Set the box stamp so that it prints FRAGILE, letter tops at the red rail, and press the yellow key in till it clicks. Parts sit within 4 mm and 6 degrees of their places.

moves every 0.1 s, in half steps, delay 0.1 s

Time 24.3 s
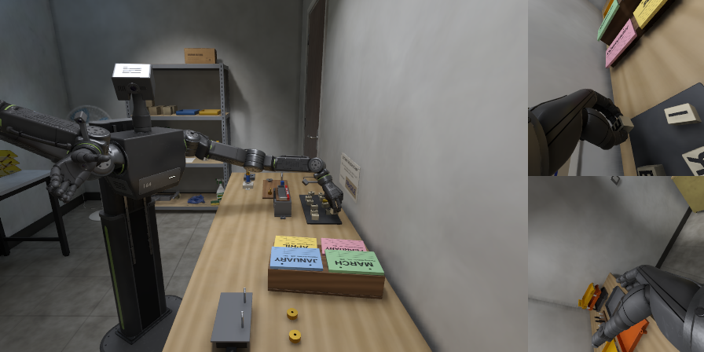C517 R410539381577499437442538428080t513490603i518589604m503590605r489590602l476588586e320514427 L573625536527596510465500594016t513475604i520447605m505446605r491464547l482465543e485583579

L498500501502452499500t501493498i499504499m500504499
L499498502502450499500t501492498
L498498501502450499500t501491498
L498498501499448498500i500505499m499504498
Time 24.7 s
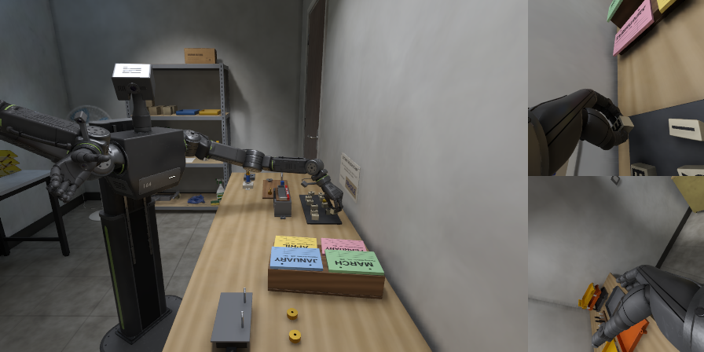C517 R410539381577499437442538428080t513490603i518589604m503590605r489590602l476588586e320514427 L573625536524596517444499583016t513475604i520446605m506446605r491464547l482465543e484584581

L500498500499448498500t501492498
L500498500499448498500t500493498i500504499
L500498500501448498500t500494498m500503499
L500498500502448499500i499503499l500500501e505494476
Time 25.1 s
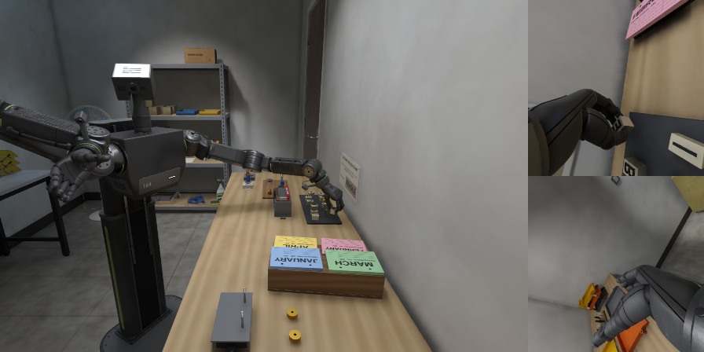C517 R410539381577499437442538428080t513490603i518589604m503590605r489590602l476588586e320514427 L573626536518595523423499564016t513475604i520447605m505447605r491464547l482465543e484585581

L501498502502448499500r500501501
L501500502502448499500t501492498i499504499
R498498501 L499502502501448498500t501490498m500504499
L499506502501448498500t501489497i500505498m500505498r500499499l500500499
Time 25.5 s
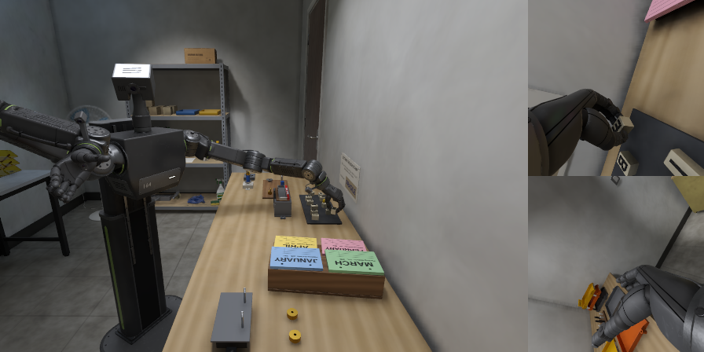C517 R410539381577499437442538428080t513490603i518589604m503590605r489590602l476588586e320514427 L573626537511595528408499540016t513476604i520447605m505446605r492464548l482465544e485584577

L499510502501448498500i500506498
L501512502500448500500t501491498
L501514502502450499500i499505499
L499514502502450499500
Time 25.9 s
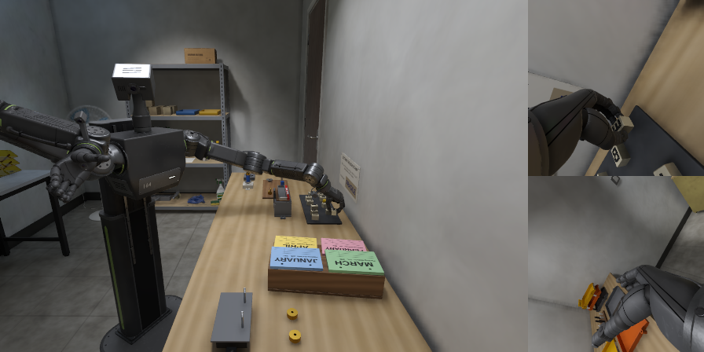C517 R410539381577499437442538428080t513490603i518589604m503590605r489590602l476588586e320514427 L573627537503595531401499513016t513475604i520447605m505446605r492464547l482465543e486584570

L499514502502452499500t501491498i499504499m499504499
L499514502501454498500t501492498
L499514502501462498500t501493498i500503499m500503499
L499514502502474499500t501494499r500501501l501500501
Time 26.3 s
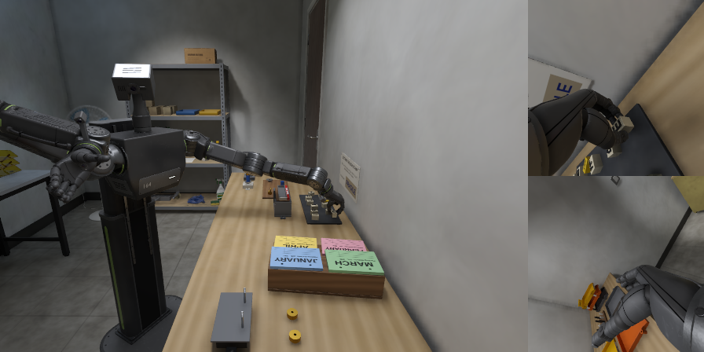C517 R410539381577499436442538428080t513490603i518589604m503590605r489590602l476588586e320514427 L573630537495595531401499486016t513475604i520447605m505447605r492464547l481465543e486582559

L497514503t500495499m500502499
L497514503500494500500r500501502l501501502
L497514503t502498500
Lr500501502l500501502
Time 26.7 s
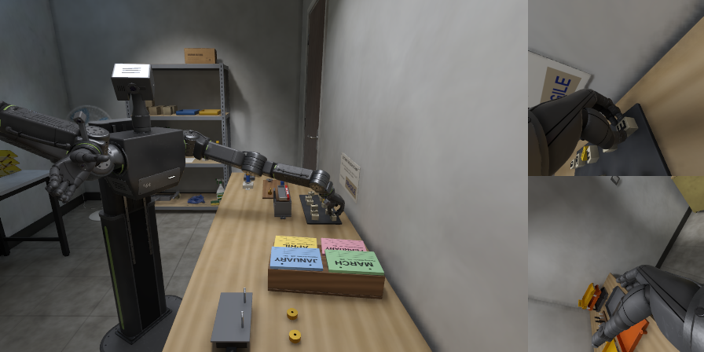C517 R409539381577498436442538428080t513490603i518589604m503590605r489590602l476588586e320514427 L573631537492595531403500475014t511474604i520447605m505447604r492465548l482465544e486580552

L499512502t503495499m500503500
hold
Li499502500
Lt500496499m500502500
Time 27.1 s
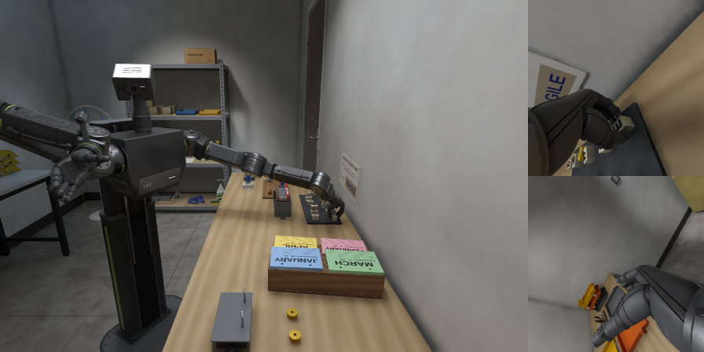C517 R410539381577499437442538428080t513490603i518589604m503590605r489590602l476588586e320514427 L573633537492595531403500475017t514476605i520447605m505447605r492465550l482466546e486580551

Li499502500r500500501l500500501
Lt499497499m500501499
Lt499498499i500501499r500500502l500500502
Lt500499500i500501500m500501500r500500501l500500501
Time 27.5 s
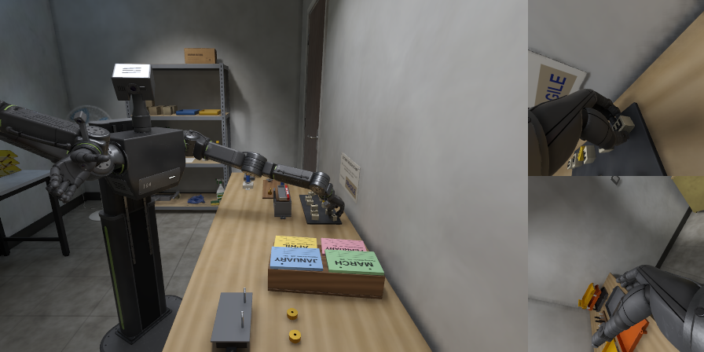C517 R410539381577499437442538428080t513490603i518589604m503590605r489590602l476588586e320514427 L573633537492595531403500475017t513476605i520446606m505447606r492465551l482466546e486580551

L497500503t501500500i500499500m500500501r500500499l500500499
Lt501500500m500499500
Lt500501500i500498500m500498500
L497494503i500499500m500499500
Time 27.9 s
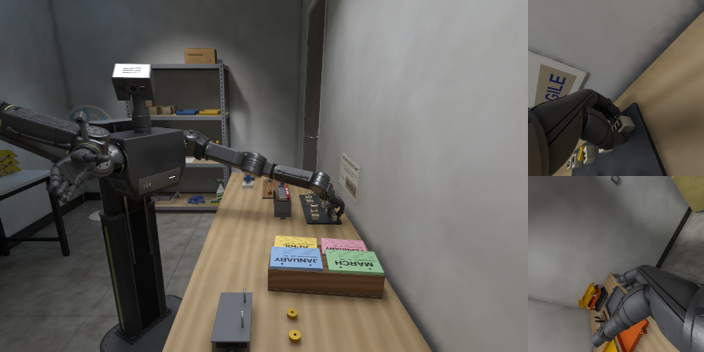C517 R410539381577499437442538428080t513490603i518589604m503590605r489590602l476588586e320514427 L573633537492595531403500475019t514477605i520446606m505446606r492465551l482466546e486580551

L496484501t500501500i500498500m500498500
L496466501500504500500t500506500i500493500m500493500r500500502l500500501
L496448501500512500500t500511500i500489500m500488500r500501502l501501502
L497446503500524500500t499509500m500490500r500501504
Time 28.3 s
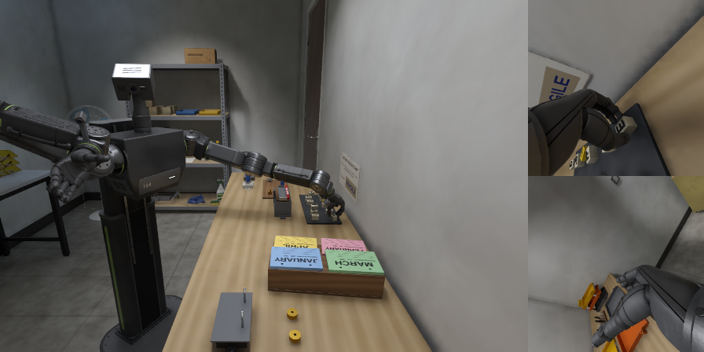C517 R410539381577499437442538428080t513490603i518589604m503590605r489590602l476588586e320514427 L573631537492595531403500476027t513480605i520441606m505441606r492466551l482466546e486580553

L495458504500536500500l501501502
L495476504498546501500
L494490502498550501500r500500501l500500501
L496496501498552501500l500500501
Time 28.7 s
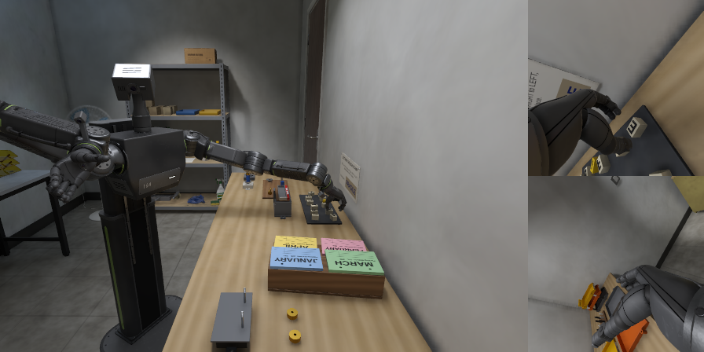C517 R410539381577499437442538428080t513490603i518589604m503590605r489590602l476588586e320514427 L573625537498595532400500495042t513488605i520434606m505433606r492467555l482468549e487582563

L496498501498554501500e496506557
L494498502498554501500l500500501
L494498502498554501500
L495498504498554501500
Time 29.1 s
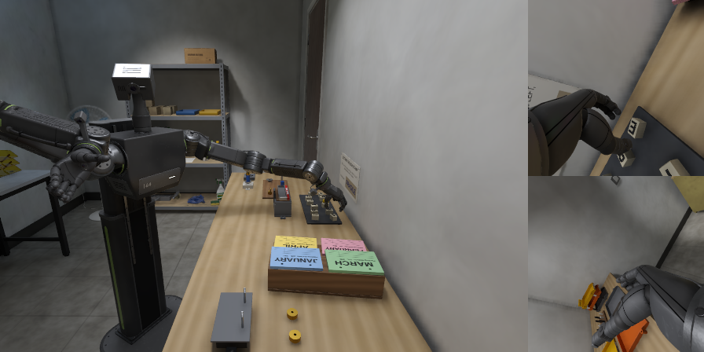C517 R410539381577499437442538428080t513490603i518589604m503590605r489590602l476588586e320514427 L572624537507595530403499524042t512488605i520434606m505433606r492467555l482468549e486584572

L497498503498554501500
L497498503498554501500
L497498503498552501500
L496498501498552501500
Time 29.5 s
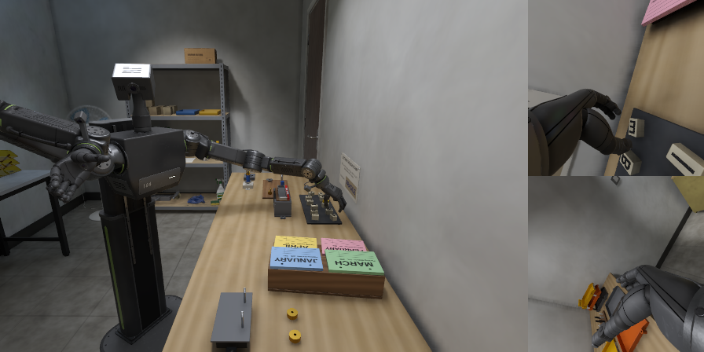C517 R410539381577499437442538428080t513490603i518589604m503590605r489590602l476588586e320514427 L572625537515595527414499551042t512488605i520434606m505433606r492467555l482468550e485584579

L497498503498552499500
L497498503498554501500
L497498503498554501500
L497498503498554501500
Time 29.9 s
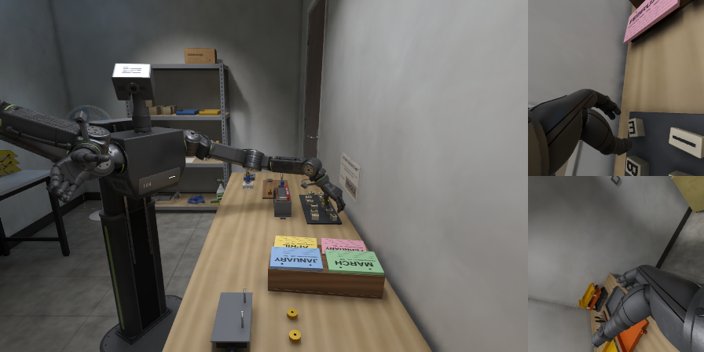C517 R410539381577499437442538428080t513490603i518589604m503590605r489590602l476588586e320514427 L572625537521596521432499573042t512488605i520434606m505433606r492467555l482468550e484584583

L497498503500554500500
L496498501499552498500
L496498501498550499500
L498498501498542499500
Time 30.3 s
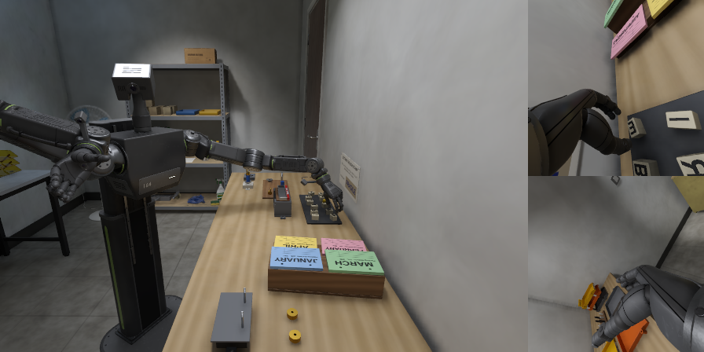C517 R410539381577499437442538428080t513490603i518589604m503590605r489590602l476588586e320514427 L572625537526596514455499590042t512488605i520434606m505433606r492467555l482468550e484583582

L498498501498530501500
L498498501500518500500
hold
hold
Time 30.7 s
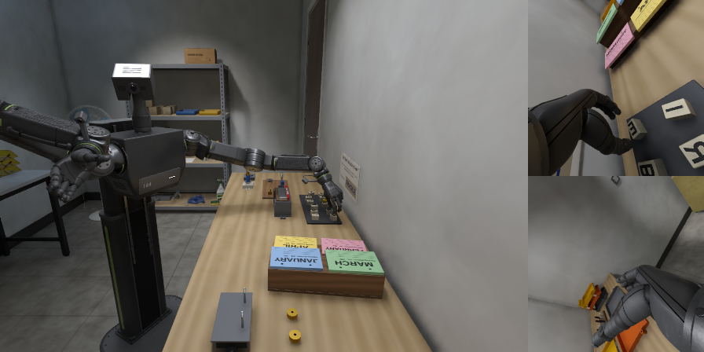C517 R410539381577499437442538428080t513490603i518589604m503590605r489590602l476588586e320514427 L572625537528596509470500596042t512488605i520434606m505433606r492467555l482468550e485582579

hold
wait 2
L499504502500502500500
L499512502
L499528502500504500500
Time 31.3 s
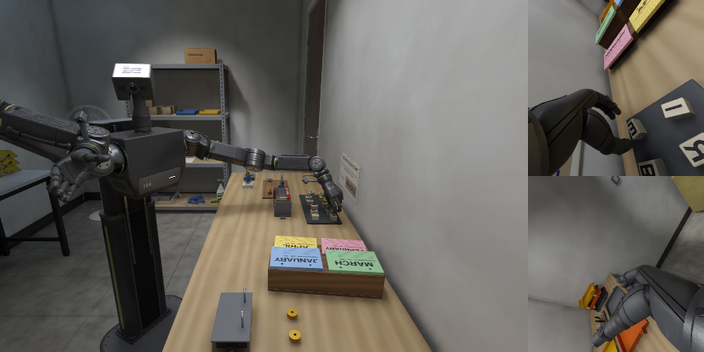C517 R410539381577499437442538428080t513490603i518589604m503590605r489590602l476588586e320514427 L572625537528596508472500596042t512488605i520434606m505433606r492467555l482468550e485582578

L499542502500506500500t500497500i500503500m500503500
L498542501t500495500i500505500m500506500
L498534501t500495500i500506500
Lt500495500i500506500m500506500
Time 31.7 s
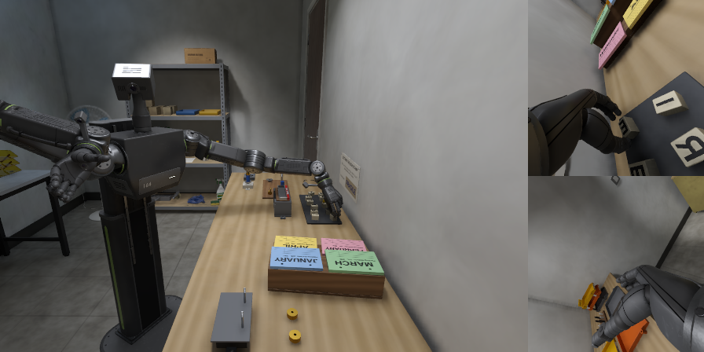C517 R410539381577499437442538428080t513490603i518589604m503590605r489590602l476588586e320514427 L572631537528596507474500597036t513485605i520437606m505437606r492467555l482468550e485583576

Lt500498500i500502500m500501500
L496502501t501491498i500505499m500505498
Lt501486496i499507498m500507497r500500498l501500498
Lt501487497m500507498
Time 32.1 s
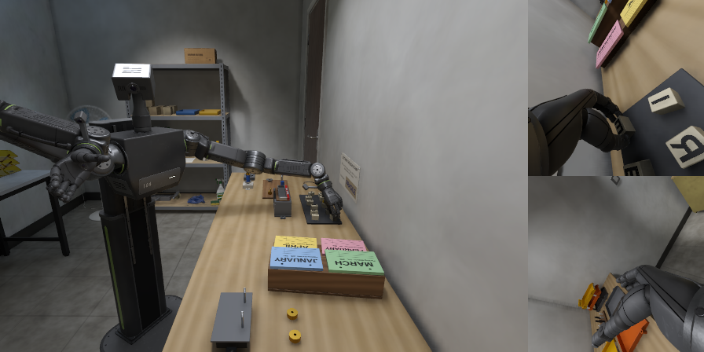C517 R410539381577499437442538428080t513490603i518589604m503590605r489590602l476588586e320514427 L572633537528596507475500597027t513481604i520441605m505441605r492467555l482468550e485584575

Lr500500497
L498490501l501500498
L498480501t501489498i500506499m500505499r500500498
L498460501t500490498i500505499r500500498l500500498
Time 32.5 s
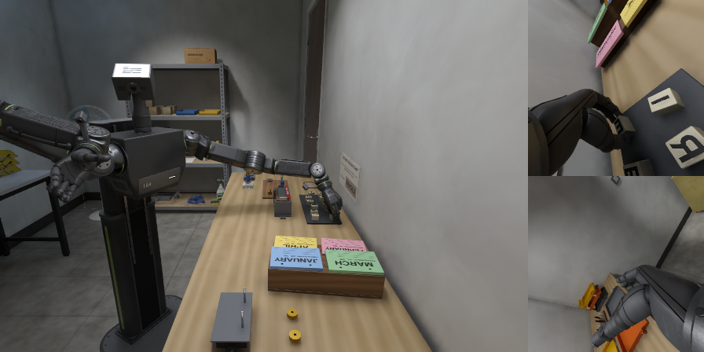C517 R410539381577499437442538428080t513490603i518589604m503590605r489590602l476588586e320514427 L572632537528596508475500597026t513480604i519442605m505442605r492467552l483468547e485584575

L496446501t500491498m500504499r500500498l500500498
L497446503t500492498i500504499r500500498
L496456501t500494499i500503499m500503499r500499498l500499498
L498472501t500495499l500499499
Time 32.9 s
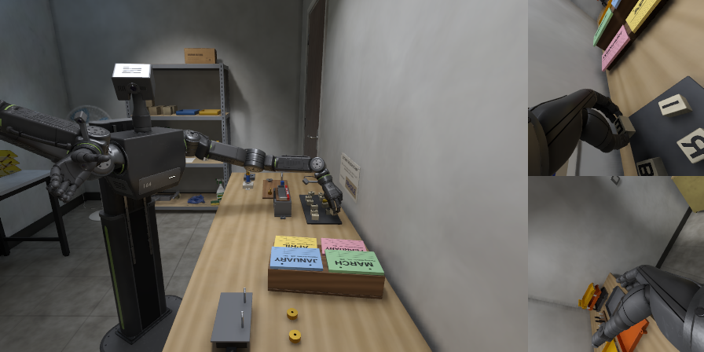C517 R410539381577499437442538428080t513490603i518589604m503590605r489590602l476588586e320514427 L572625537528596508475500597026t513480604i520442605m505442605r492467550l483467545e486582577

Lm500502499
Lt501494499m500503499r499499500l500499500
Lt501492499
Lt501491498i499504499m500504499r499499499
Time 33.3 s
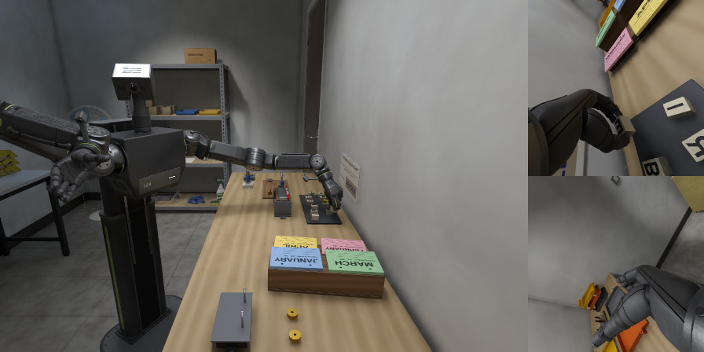C517 R410539381577499437442538428080t513490603i518589604m503590605r489590602l476588586e320514427 L572623537528596508474500597027t513481604i520442605m505441605r492466549l482466544e486581578

Ll500499499
L496496501
L496488501r500499499
L495474504499498498500
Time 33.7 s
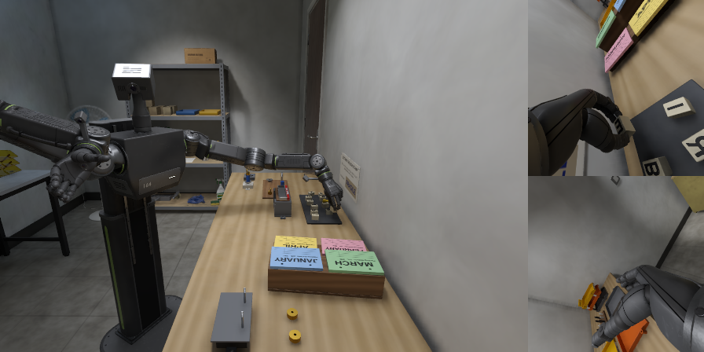C517 R410539381577499437442538428080t513490603i518589604m503590605r489590602l476588586e320514427 L572623537528596508474500597026t513480604i520442605m506441605r491465548l482465543e486581578

L486444510499492498500t501491498i500505499r500499499e495486541
L475418522499484498500m499505498e486482568
L457410537497472497500e477482600
L440420553497462497500
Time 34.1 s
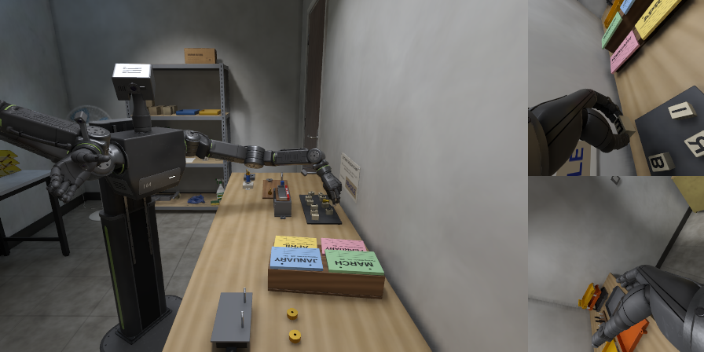C517 R410539381577499437442538428080t513490603i518589604m503590605r489590602l476588586e320514427 L571614539529595509469500595026t513480604i520442605m505442605r491464547l482465543e485579583

L430446560494454495500
L425470563494450495500t500490498m500505499
L423486564494450495500
L421496564494450495500
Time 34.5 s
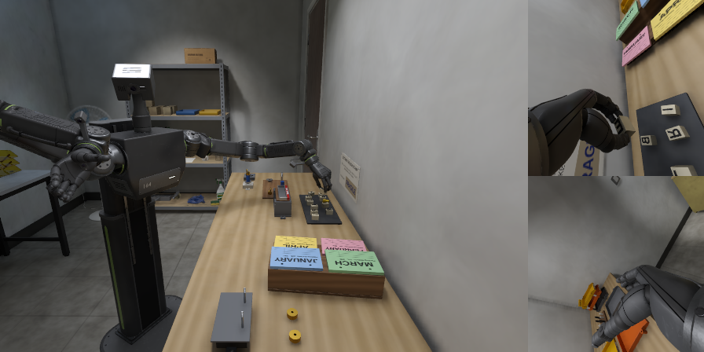C517 R410539381577498437442538428080t513490603i518589604m503590605r489590602l476588586e320514427 L560606548529595514447503585026t513480604i520442605m505442605r491464547l482465543e478577602

L421498566494450495500
L421498566494448495500
L423498566494448493500
L423498566494448493500t500491499m500504499
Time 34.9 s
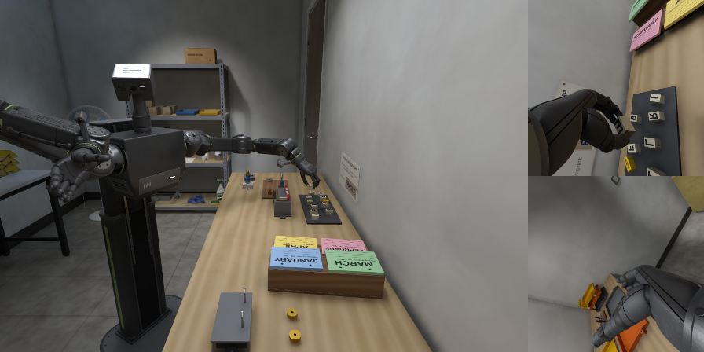C517 R410539381577499437442538428080t513490603i518589604m503590605r489590602l476588586e320514427 L548605559527594519426507567026t513480604i520442605m505442605r491464547l482465543e468571617

L423500566494448495500
L423500566494448495500
L426500567496448495500t501493498i499503500
L426502567496448495500t501495499i499502500m500503499r500500501
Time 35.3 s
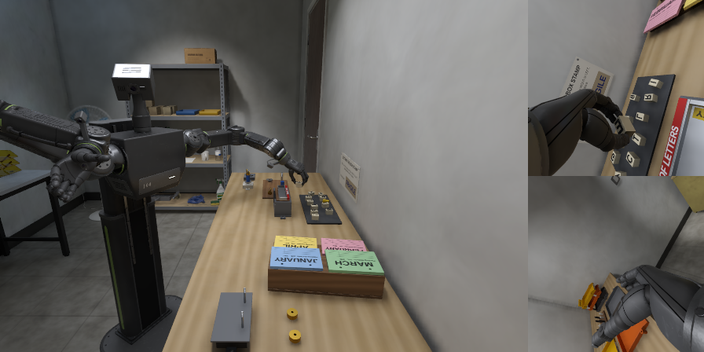C517 R410539381577499437442538428080t513490603i518589604m503590605r489590602l476588586e320514427 L536606569524594524411512544026t512480605i520442605m505442605r491464547l482465543e459561627

L426504567496448495500t501496499m500502499r500501502l500501501
L426508567496448495500t500497500i500502500r500501503l500501502
L431510564496452495500m500501500l501501503
L438512559496456495500t500495499m500502500
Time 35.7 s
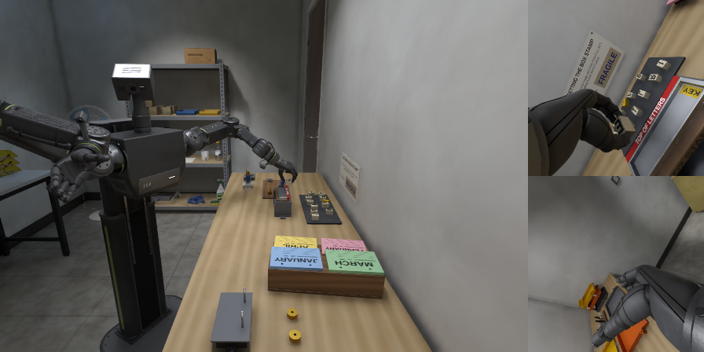C517 R410539381577499437442538428080t513490603i518589604m503590605r489590602l476588586e320514427 L525607579520594528403515518027t513481605i520442605m505442605r491465549l482466545e451550631

L453512545497466497500t500496499m500501500r500500501
L468512532498478499500t500497499
L482510516500488500500i500501499r500501501l500500501
L492506509t500498500r500501502
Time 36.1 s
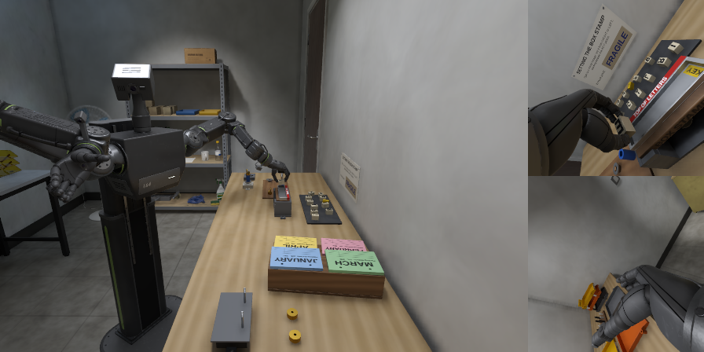C517 R410539381577499437442538428080t513490603i518589604m503590605r489590602l476588586e320514427 L517609586517594529402518500027t513481604i520441606m505441605r492465551l482466546e447545632

Lt500496499
Lt500493499i500503500m500503499r500499500
Lt500490498i499504500m500504499r500499498l500500498
Lt500490498i499505499m500505498
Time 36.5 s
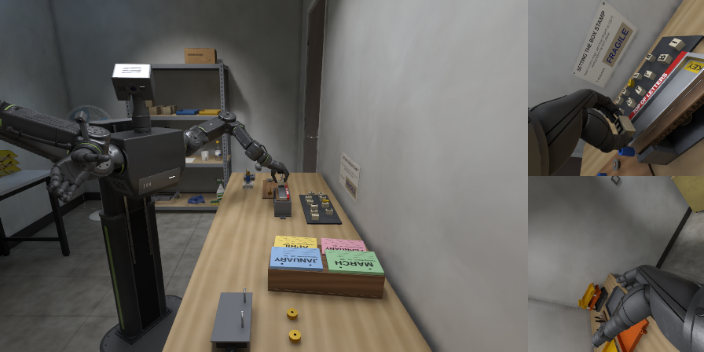C517 R410539381577499437442538428080t513490603i518589604m503590605r489590602l476588586e320514427 L517609586516594530402518499027t513481604i520441605m505441605r492465552l482466547e447544632

Lt500491498r500500498
Lt500493499i500504499m500504499r500500498l500499498
L498500501t501494499m500503499
L500504506498502499500r500499499
